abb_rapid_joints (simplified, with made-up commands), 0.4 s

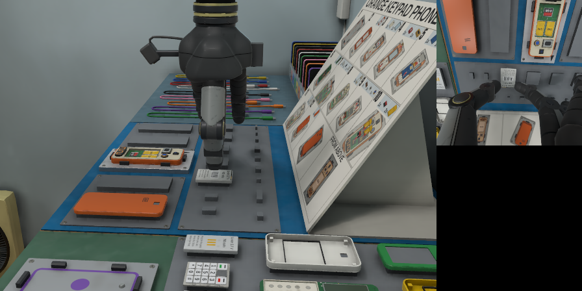R joints 27 59 24 83 -30 44 -82, 818 -158 57, 0 0 -100, 0 100 0, 27, tips 0 -29 176, 30 124 157, 0 21 178, -30 121 160. Torso joints 573. Camera 866 -776 293, -7 93 -35, 100 7 0
MoveAbsJ [27.2,58.9,24.5,83.0,-30.1,44.4,-81.7], v10, fine, tool0;
g_MoveTo 26.8;
Set_thumb [0.0,-29.3,176.1];
Set_index [30.3,124.4,156.9];
Set_middle [0.0,20.8,177.9];
Set_ring [-30.3,120.9,160.4];
Set_torso [573.3];

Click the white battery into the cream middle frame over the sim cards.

MoveAbsJ [27.2,58.8,24.4,83.2,-30.1,44.3,-81.6], v10, fine, tool0;
g_MoveTo 22.6;
Set_thumb [0.0,-23.7,176.3];
Set_index [30.3,125.4,156.9];
Set_middle [0.0,21.8,177.9];
Set_ring [-30.3,124.9,156.4];
